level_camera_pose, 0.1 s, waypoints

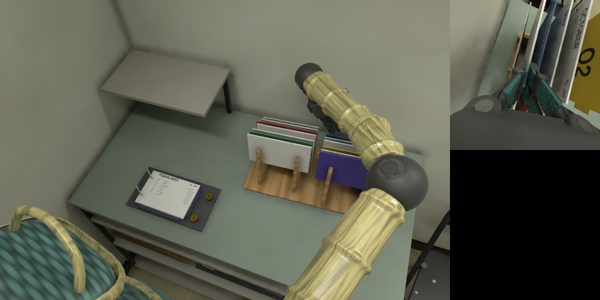R 274 997 798, 43 89 -15, -33 0 -94, 4. Base. Camera 1213, -9 80 59, 99 11 0
R568749450543589485467500406004 B500500500

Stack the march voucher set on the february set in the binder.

R571730449525596490466499406000
